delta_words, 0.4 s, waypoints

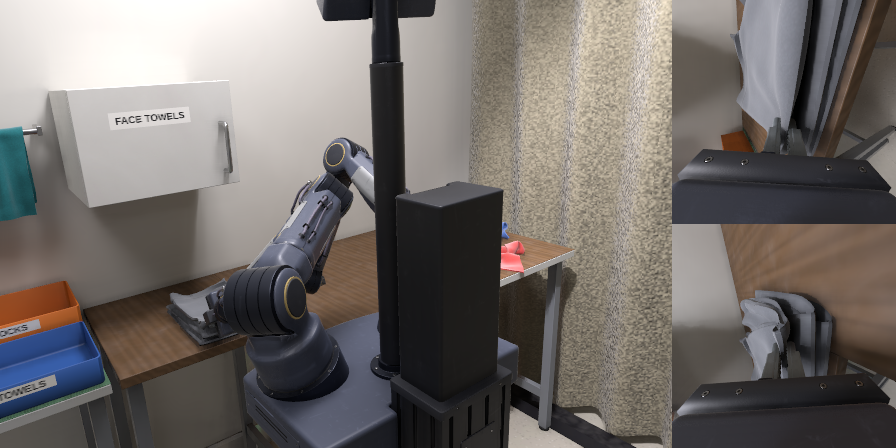R -216 613 1343, -50 55 67, 33 83 -45, 8. L -361 613 1234, -50 55 67, 33 84 -44, 8. Base. Camera 665, -2 28 96, 100 6 0

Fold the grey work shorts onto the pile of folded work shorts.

R right 8 up 3 near 11 tipright 1 close 3 L right 9 up 1 near 10 tipnear 1 ccw 1 tipright 1 close 3 B500500500
